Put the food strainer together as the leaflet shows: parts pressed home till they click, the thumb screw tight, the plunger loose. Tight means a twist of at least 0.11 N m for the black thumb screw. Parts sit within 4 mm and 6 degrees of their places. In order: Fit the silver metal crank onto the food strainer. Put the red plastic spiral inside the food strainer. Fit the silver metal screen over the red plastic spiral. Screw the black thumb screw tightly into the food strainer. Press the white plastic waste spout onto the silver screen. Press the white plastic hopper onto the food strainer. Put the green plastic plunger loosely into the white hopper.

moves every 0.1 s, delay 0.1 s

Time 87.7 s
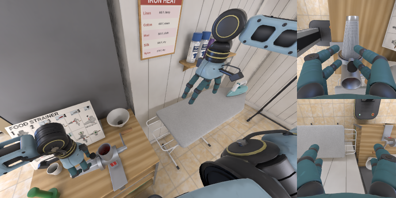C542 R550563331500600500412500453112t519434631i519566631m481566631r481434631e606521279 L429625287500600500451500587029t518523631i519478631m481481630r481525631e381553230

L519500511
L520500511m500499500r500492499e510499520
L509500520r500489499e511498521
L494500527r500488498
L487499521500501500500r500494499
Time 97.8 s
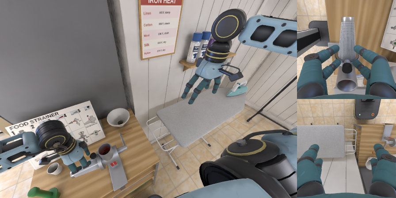C542 R550563331500600500412500453112t519434631i519566631m481566631r481434631e606520280 L427626289500600500452500588029t518523631i519478631m481480631r481522631e381553231

L513499506m500497501
L516500511r500497500
L522500512r500496500
L519499518m500499500
L506499528r500491499
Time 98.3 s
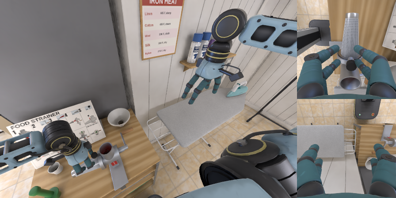C542 R550563331501600500412501453112t519434631i519566631m481566631r481434631e608521280 L433626291500600500451500587029t518523631i519478631m481478631r481529632e384553236

L492499527r500490499
L486499514r500497499
L486500499r500501500
L485500489
L482501486
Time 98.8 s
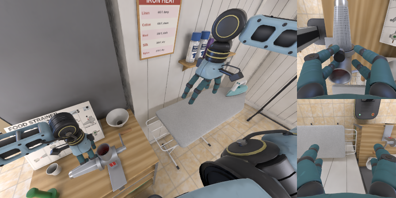C542 R549564331500600500412500453112t519434631i519566631m481566631r481434631e605520279 L430626298501600499452501588029t518523631i519478631m481476632r481521631e383553239

L476501485
L476501482m500503499
L483501480m500508498
L500501487m500511498
L516500498m500504499
